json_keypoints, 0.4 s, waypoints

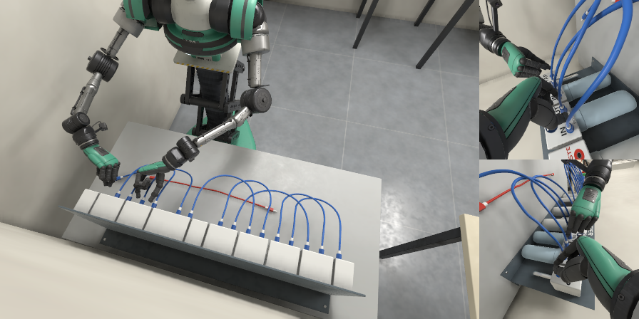R 695 -127 205, 71 0 -71, 1 100 1, 0, tips 14 41 123, 17 52 126, 6 44 68, -10 41 60, -21 40 54. L 707 17 202, 92 -4 -38, 3 100 -1, 18, tips 15 -24 124, 15 -70 125, 6 -44 74, -10 -41 65, -22 -39 59. Base. Camera 891 419 1022, -43 -14 -89, -26 97 -2
{"right": {"points": [610.4, -127.2, 289.4, 695.1, -137.0, 204.4, 695.3, -117.0, 204.6], "thumb": [14.4, 40.7, 123.1], "index": [17.0, 52.2, 125.5], "middle": [6.0, 44.0, 68.0], "ring": [-9.5, 41.2, 60.0], "little": [-21.2, 40.5, 54.5]}, "left": {"points": [595.7, 21.7, 247.7, 707.2, 36.2, 201.7, 705.9, -1.3, 202.0], "thumb": [15.1, -24.2, 124.3], "index": [15.4, -69.9, 125.2], "middle": [6.3, -43.6, 73.8], "ring": [-9.7, -40.9, 65.3], "little": [-21.5, -39.5, 59.2]}, "base": [0.0, 0.0, 0.000]}

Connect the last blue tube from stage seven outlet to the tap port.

{"right": {"points": [608.8, -127.4, 290.5, 693.7, -137.2, 205.7, 693.8, -117.2, 205.9], "thumb": [14.9, 43.7, 122.5], "index": [17.7, 49.5, 124.7], "middle": [6.0, 44.0, 67.7], "ring": [-9.7, 40.8, 59.3], "little": [-20.6, 40.3, 54.5]}, "left": {"points": [589.7, 20.5, 252.9, 701.2, 33.3, 207.1, 700.0, -0.8, 207.4], "thumb": [15.4, -28.4, 124.2], "index": [15.3, -69.4, 125.2], "middle": [6.3, -43.6, 73.9], "ring": [-9.7, -39.9, 65.8], "little": [-21.3, -39.8, 59.4]}, "base": [-0.8, -0.1, 0.000]}
